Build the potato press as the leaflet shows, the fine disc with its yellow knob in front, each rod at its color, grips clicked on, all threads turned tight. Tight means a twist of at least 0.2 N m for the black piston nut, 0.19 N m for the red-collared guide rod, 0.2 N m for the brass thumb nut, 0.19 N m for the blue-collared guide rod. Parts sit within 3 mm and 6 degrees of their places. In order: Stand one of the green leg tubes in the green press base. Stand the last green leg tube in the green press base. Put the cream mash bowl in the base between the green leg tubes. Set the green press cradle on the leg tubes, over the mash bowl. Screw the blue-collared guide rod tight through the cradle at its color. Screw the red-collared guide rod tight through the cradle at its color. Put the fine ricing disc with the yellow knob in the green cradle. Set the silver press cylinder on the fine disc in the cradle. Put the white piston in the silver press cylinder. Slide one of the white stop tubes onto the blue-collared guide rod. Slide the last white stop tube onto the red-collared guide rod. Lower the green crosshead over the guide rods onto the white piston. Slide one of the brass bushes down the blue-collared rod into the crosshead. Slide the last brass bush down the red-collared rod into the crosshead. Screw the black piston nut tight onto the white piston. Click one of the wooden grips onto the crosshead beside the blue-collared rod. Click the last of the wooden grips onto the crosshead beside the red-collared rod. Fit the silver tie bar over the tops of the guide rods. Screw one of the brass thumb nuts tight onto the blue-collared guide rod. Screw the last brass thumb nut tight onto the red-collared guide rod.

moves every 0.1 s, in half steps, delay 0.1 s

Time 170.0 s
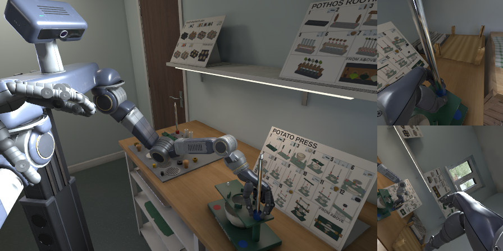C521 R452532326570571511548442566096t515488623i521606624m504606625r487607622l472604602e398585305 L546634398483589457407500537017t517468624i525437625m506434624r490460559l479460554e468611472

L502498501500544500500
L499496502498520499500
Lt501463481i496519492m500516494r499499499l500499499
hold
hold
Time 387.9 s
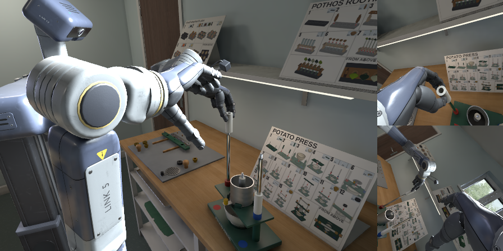C521 R504533349557571542513442581096t515488623i521606624m504606625r487607622l472604602e465585305 L530569443527595485447502415017t514469624i524437625m506438625r490457556l478458551e471535498

L497508501e503504499
hold
hold
hold
L495498503
L495498503499500502500t503490497
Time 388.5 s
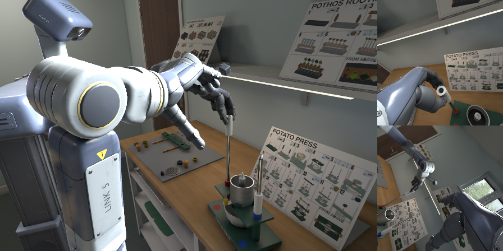C521 R504533349557571542513442581096t515488623i521606624m504606625r487607622l472604602e465585306 L530570443527595485447502415017t514469624i524437625m506438625r490457556l478458551e471535498

L495502503
L496504501
L497504501
L497504501
hold
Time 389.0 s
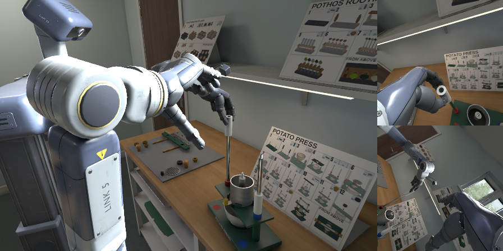C521 R504532349557571542513442581096t515488623i521606624m504606625r487607622l472604602e465585306 L530571443527595485447501415017t516469624i524437625m506439625r490457556l478458551e471536498

hold
hold
L497498503
L497492503t500490497m500504498
hold
hold
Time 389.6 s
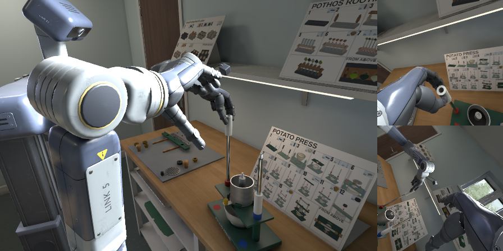C521 R504533349557571542513442581096t515488623i521606624m504606625r487607622l472604602e465585306 L530570443526595485447501415017t515469624i524437625m506439625r490457556l478458551e471536498

hold
L496498501501500498500
L496500501
L496502501503500499500
L496504501
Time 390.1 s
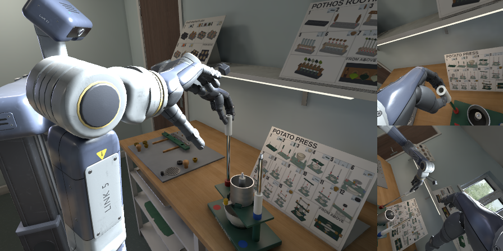C521 R504532349557571542513442581096t515488623i521606624m504606625r487607622l472604602e465585306 L529570443527595486447503415017t515469624i524437625m506439625r490457556l478458551e471536498

L497504501
L497504501
hold
hold
hold
L497510503498500499500
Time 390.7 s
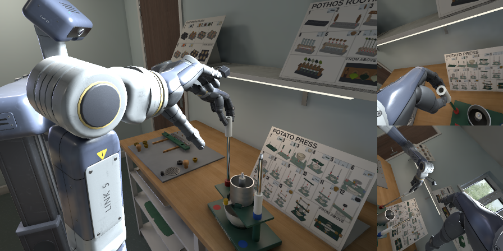C521 R504533349557571542513442581096t515488623i521606624m504606625r487607622l472604602e465585306 L529571443527595486447503415017t515469624i524437625m506439625r490457556l478458551e471536498

L497526503
L497548503e503522505
L497566503e504532506
L497578503e506542506
L497586501e504540506
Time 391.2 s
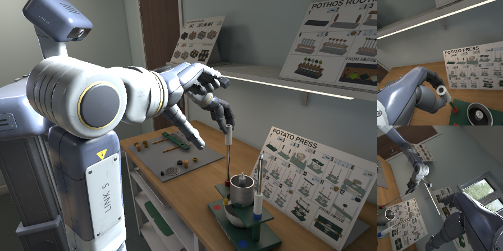C521 R504532349557571542513442581096t515488623i521606624m504606625r487607622l472604602e465585306 L530584443527595486447502415017t515469624i524437625m506439625r490457556l478458551e472544500

L497588501e503540503
L496586501e504544501
L497584501e506548496
L497582501e505542497
L495568503
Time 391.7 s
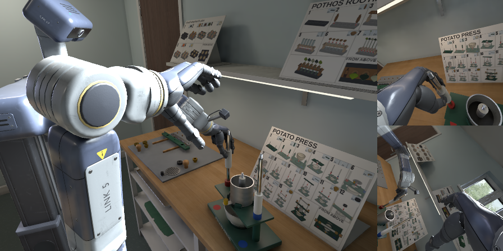C521 R504532349557571542513442581096t515488623i521606624m504606625r487607622l472604602e465585305 L530608443527595486447502415017t515469624i524437625m506439625r490457556l478458551e473555500

L496548501
L497530501
L497518501
L497508503
hold
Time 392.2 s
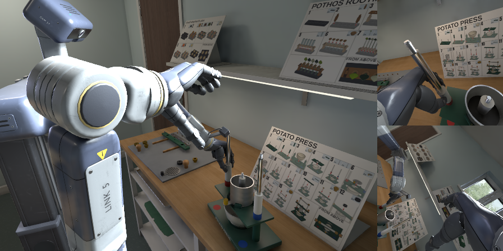C521 R504532349557571542513442581096t515488623i521606624m504606625r487607622l472604602e465585305 L530619443527595485447502415017t515469624i524437625m506439625r490457556l478458551e473560499

hold
hold
Lt501495499i499503499m500502499
Lt499500500i500501500m500500501
Lt500502500i500498500m500498500
L497500501t500503500i500497500m500497500
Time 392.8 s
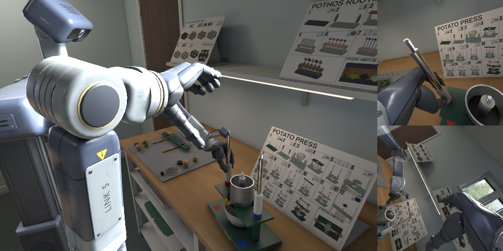C521 R504533349557571542513442581096t515488623i521606624m504606625r487607622l472604602e465585305 L530619443527595485447502415019t514471624i524436625m506438625r490457556l478458551e473560499

Lt500503500i500496500m500496500
Lt500506500i500494500m500492500r500501502l500501501
Li500496500r501503503l501502505
Lr500501505l500501503
Lr500501503l501502504
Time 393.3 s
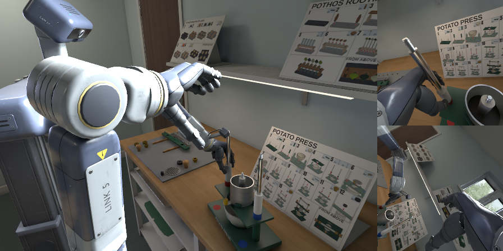C521 R504533349557571542513442581096t515488623i521606624m504606625r487607622l472604602e465585305 L530619443527595485447502415033t514477624i524429625m507429625r490459559l478460554e473560499

Lr500499504l501502503
L494496504r500501505
L488492511r500501505l500500502
L479494527501502503500r500501503
L468504546503504505500t501500500l500500501e477492545
